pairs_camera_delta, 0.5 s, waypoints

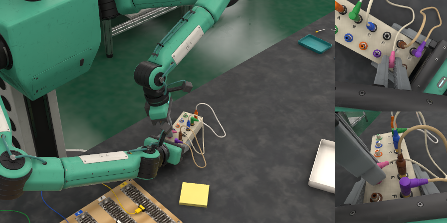R 29 87 1600, 43 -26 87, 89 29 -35, 70. L 6 59 1571, 26 77 59, -12 63 -77, 9. Camera 1103, 0 -77 -63

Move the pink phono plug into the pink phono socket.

R: position x=-1 y=+3 z=+2 rotation rx=+0.5 ry=+0.1 rz=+0.2 grip=-10 | L: position x=-1 y=-1 z=-2 rotation rx=-0.2 ry=-0.8 rz=-0.4 grip=+15
